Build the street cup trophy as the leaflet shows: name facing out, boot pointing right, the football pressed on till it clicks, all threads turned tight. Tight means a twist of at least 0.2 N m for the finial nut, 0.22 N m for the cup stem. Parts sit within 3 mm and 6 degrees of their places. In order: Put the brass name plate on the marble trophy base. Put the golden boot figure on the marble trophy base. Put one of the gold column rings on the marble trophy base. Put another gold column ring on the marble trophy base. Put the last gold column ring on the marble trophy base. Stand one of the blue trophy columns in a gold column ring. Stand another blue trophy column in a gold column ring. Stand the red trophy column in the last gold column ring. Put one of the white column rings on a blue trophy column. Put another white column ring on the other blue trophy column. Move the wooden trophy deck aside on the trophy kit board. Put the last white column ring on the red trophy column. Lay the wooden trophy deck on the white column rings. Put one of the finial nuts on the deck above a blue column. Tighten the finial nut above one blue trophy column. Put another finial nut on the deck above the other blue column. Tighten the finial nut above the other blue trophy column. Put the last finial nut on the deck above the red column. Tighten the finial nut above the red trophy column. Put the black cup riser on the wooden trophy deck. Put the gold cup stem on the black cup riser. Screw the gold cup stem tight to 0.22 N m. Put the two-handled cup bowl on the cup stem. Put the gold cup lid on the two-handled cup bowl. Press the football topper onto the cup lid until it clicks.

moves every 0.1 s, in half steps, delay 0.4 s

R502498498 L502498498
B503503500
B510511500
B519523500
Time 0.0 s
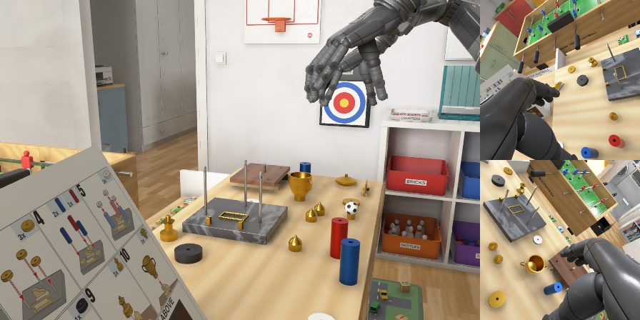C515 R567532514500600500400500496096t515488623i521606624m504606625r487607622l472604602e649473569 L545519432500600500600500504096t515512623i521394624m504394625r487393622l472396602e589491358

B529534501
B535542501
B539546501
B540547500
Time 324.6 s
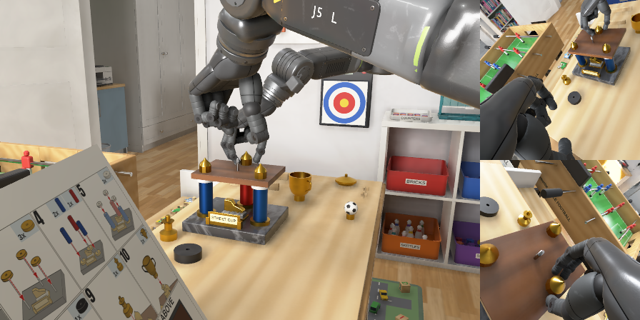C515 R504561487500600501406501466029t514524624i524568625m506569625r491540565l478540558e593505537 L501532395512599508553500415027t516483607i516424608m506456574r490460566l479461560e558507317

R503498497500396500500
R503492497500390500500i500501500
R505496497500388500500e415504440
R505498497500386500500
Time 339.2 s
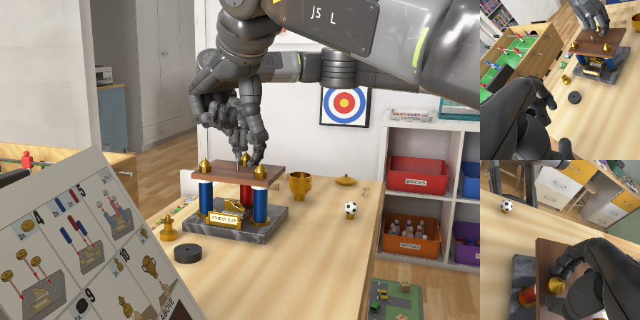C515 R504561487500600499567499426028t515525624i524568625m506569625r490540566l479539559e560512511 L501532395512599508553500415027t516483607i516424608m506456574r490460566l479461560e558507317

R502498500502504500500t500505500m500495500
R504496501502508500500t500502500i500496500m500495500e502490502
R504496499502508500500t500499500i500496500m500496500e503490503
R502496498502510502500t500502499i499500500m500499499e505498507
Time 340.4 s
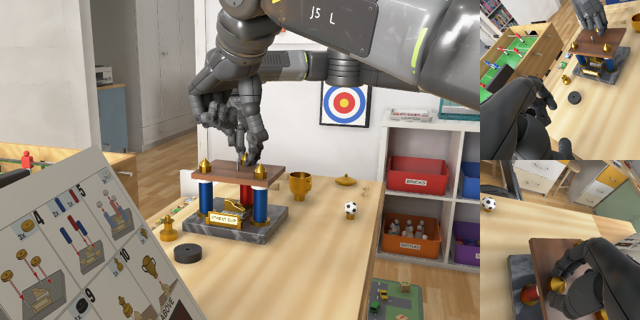C515 R505561488500600501532501405016t515531624i523562625m506563625r490540563l479539557e571511522 L501532395512599508553500415027t516483607i516424608m506456574r490460566l479461560e558507317

R500496500500600502500t502518494i499491497m500490496l500500498
R500496500500596502500t503521493i498490497m500488495r500501498l500500498
R500496500500592502500t502518494i498491497m500489496r500501498l500501498e533484516
R500496500500588502500t502521492i498490496m499488495
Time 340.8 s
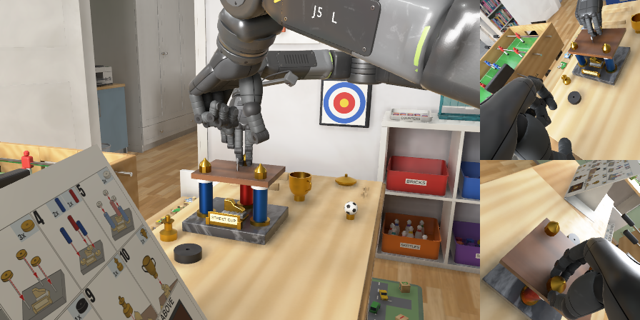C515 R505561488500600501461501408016t514531624i524562625m506563625r490540560l479540554e586510534 L501532395512599508553500415027t516483607i516424608m506456574r490460566l479461560e558507317

R500498500500586500500t502524492i498488496m499487495r499501499
R500498500500588500500t502518494i498491497m499490496r499501499l500501499
R500496500500594500500t501517495i498492498e474500486
R500496502502602502500r500501499
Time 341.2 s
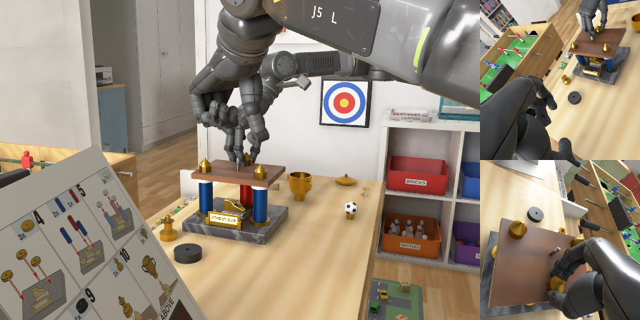C515 R505561487500600501411500454016t515531624i524562625m506563625r490541557l479541551e593508537 L501532395512599508553500415027t516483607i516424608m506456574r490460566l479461560e558507317

R500496502502600502500
R500496502502590502500t503520493i498490496m500490495r500501500e444480465
R501496504500582500500t505523492i498490496m500489495
R503496505500580500500t507526490i498489496m500487494
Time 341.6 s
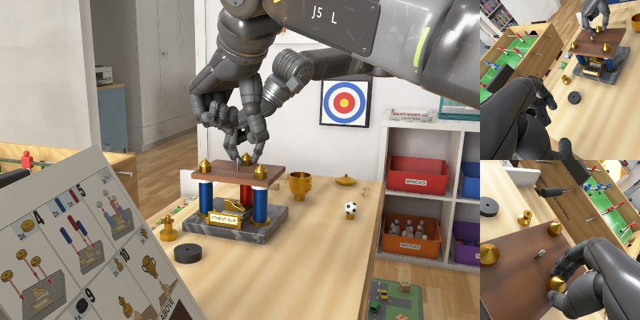C515 R505561487501600500400501505016t514531624i524562625m506563625r490542556l478542551e589507535 L501532395512599508553500415027t516483607i516424608m506456574r490460566l479461560e558507317

R503496505500580500500m500488495e443480453
R502496502500580500500t508526490
R502496500502580498500t510526490i497489496e443482444
R500496500500580500500
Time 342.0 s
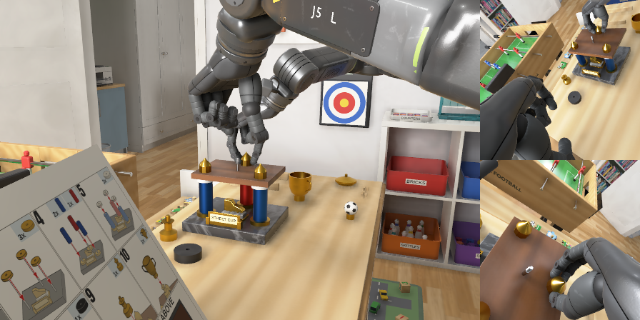C515 R505561488500600500424499565015t511531624i524561625m506561624r490543556l478542550e579504529 L501532395512599508553500415027t516483607i516424608m506456574r490460566l479461560e558507317

R500496500500580500500t513524491m499492496e451486444
R500496500500578500500t514523492m499493497e457478443
R500496500500556500500t516522492i498489496m500495498e469476454
R496496499500528500500t516520493m500498499
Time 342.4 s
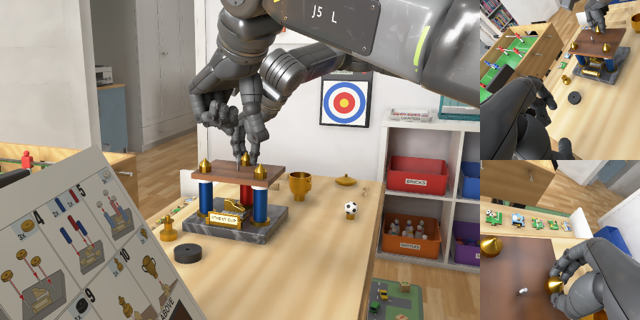C515 R505561488500600501460499592013t508532623i525561625m506560624r490543556l478542550e569501519 L501532395512599508553500415027t516483607i516424608m506456574r490460566l479461560e558507317

Rt517522493i498488496m500496499
Rt517521493m500497499
Rt518520494m500497500
Rt511512497i498492498m500499500
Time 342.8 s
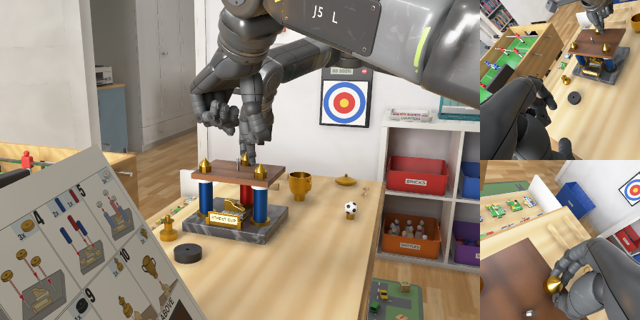C515 R506561488500600501502499600010t507533623i524561624m506556623r490543556l478542550e563498512 L501532395512599508553500415027t516483607i516424608m506456574r490460566l479461560e558507317

R494496501498498502500t502502500i500499500m500500499
R494496499498494502500t500499500i500501500m500501500
R494496499498492502500t501499500i500502500m500502500
R497496497498488500500t502499500i500503500m500502500
R498496498498476500500t503498500i500503500m500502500
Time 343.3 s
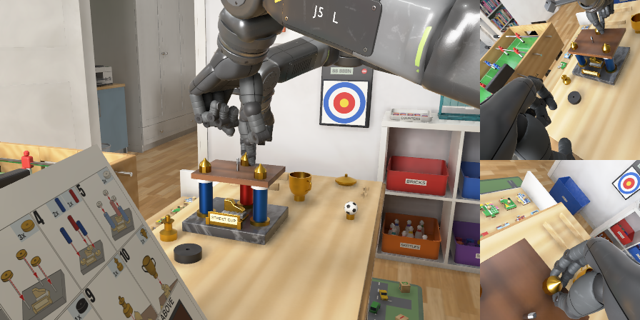C515 R505561488500600501503499600011t506532623i524561625m506556623r490543556l478542550e563498511 L501532395512599508553500415027t516483607i516424608m506456574r490460566l479461560e558507317

R498496498498454500500t507494500i500506500m500508500r500498502l500499502
R500498498498420500500t510494501i500504500m500510501r500499504l500499503e541494546
R500498498500394500500t511495501m501510501r500497505l501498506
R504498499500382500500t507498501i500501500m501504501r500499506l500500504
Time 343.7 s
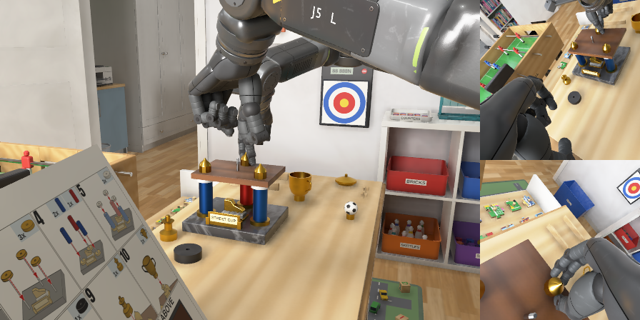C515 R505561488500600501495499600017t504530623i524564625m506560624r490543556l478542550e564498513 L501532395512599508553500415027t516483607i516424608m506456574r490460566l479461560e558507317

R502498498500380500500t502500501r500500504l500500502e584520574
R502498498498380500500t499501500r500501504l500500502
R500496498500396500500r500500502
R502496498500438500500t499501500r500500502
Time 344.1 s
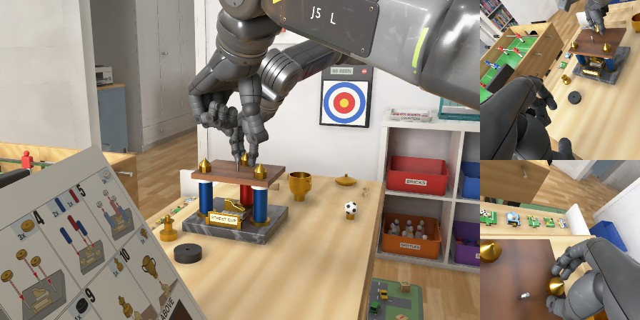C515 R504561488500600501437499578030t516523624i524568625m506570625r490540561l478540556e575498524 L501532395512599508553500415027t516483607i516424608m506456574r490460566l479461560e558507317

R500496498500476502500l500500502
R501498496r500500501
Rl501500501
hold
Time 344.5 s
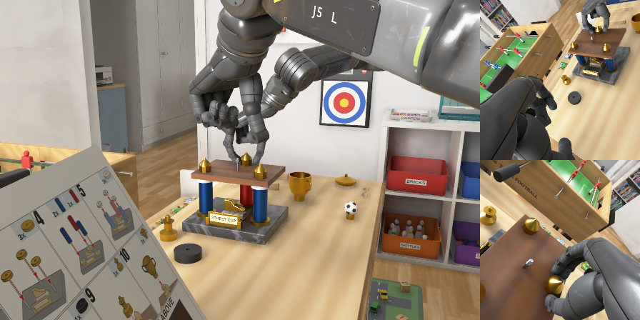C515 R504561488500600501403500523029t515524624i524568625m507569625r490541565l478540558e588503534 L501532395512599508553500415027t516483607i516424608m506456574r490460566l479461560e558507317

Rl501499501
hold
R504498499
hold
hold
